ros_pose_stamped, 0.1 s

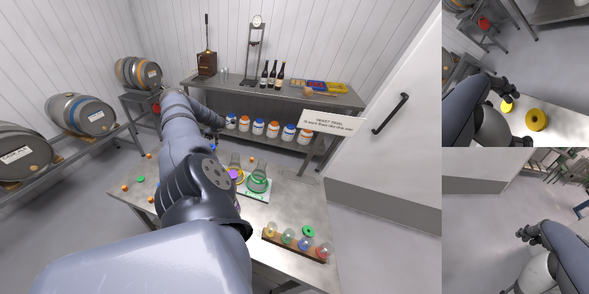R 516 -81 444, 0 0 -100, 100 0 0, 96, tips 15 -12 123, 21 106 124, 4 106 125, -13 107 122, -28 104 102. L 226 812 97, 0 -1 -100, 23 -97 1, 61, tips 15 -9 124, 24 -85 125, 6 -85 125, -10 -40 66, -21 -40 59. Head 75 41. Camera 73 82 694, 20 73 -66, 96 -27 0
right_pose: {position: {x: 0.5156, y: -0.0815, z: 0.4439}, orientation: {x: -0.707, y: -0.707, z: 0.000, w: 0.000}}
right_gripper: {position: 0.0960}
right_thumb: {thumb_x: 0.0149, thumb_y: -0.0120, thumb_z: 0.1231}
right_index: {index_x: 0.0211, index_y: 0.1056, index_z: 0.1242}
right_middle: {middle_x: 0.0039, middle_y: 0.1063, middle_z: 0.1253}
right_ring: {ring_x: -0.0125, ring_y: 0.1067, ring_z: 0.1216}
right_little: {little_x: -0.0281, little_y: 0.1044, little_z: 0.1022}
left_pose: {position: {x: 0.2257, y: 0.8120, z: 0.0969}, orientation: {x: 0.994, y: 0.113, z: -0.002, w: 0.003}}
left_gripper: {position: 0.0609}
left_thumb: {thumb_x: 0.0148, thumb_y: -0.0087, thumb_z: 0.1242}
left_index: {index_x: 0.0237, index_y: -0.0846, index_z: 0.1250}
left_middle: {middle_x: 0.0061, middle_y: -0.0846, middle_z: 0.1251}
left_ring: {ring_x: -0.0098, ring_y: -0.0400, ring_z: 0.0657}
left_little: {little_x: -0.0212, little_y: -0.0395, little_z: 0.0591}
head: {pan: 1.301, tilt: 0.715}

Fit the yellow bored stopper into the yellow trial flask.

right_pose: {position: {x: 0.5155, y: -0.0819, z: 0.4438}, orientation: {x: -0.707, y: -0.707, z: 0.000, w: 0.000}}
left_pose: {position: {x: 0.2243, y: 0.8180, z: 0.0736}, orientation: {x: 0.994, y: 0.113, z: -0.001, w: 0.000}}
left_gripper: {position: 0.0610}
left_thumb: {thumb_x: 0.0149, thumb_y: -0.0086, thumb_z: 0.1242}
left_index: {index_x: 0.0236, index_y: -0.0843, index_z: 0.1250}
left_middle: {middle_x: 0.0062, middle_y: -0.0848, middle_z: 0.1251}
left_ring: {ring_x: -0.0096, ring_y: -0.0406, ring_z: 0.0648}
left_little: {little_x: -0.0209, little_y: -0.0396, little_z: 0.0592}
head: {pan: 1.299, tilt: 0.715}
